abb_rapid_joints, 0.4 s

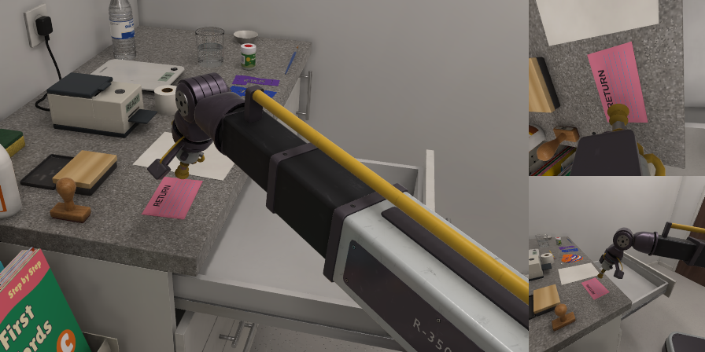R joints -4 95 102 102 0 -69 48, 815 49 930, 44 3 -90, -63 -71 -33, 40. Torso joints 548. Camera 3 389 1459, 72 -45 -52, -52 -85 2
MoveAbsJ [-3.6,94.6,102.1,102.2,0.0,-68.6,48.4], vmax, fine, tool0;
g_MoveTo 40.0;
Set_torso [548.4];

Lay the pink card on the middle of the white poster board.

MoveAbsJ [-4.0,93.1,131.3,131.3,-0.1,-81.3,48.7], vmax, fine, tool0;
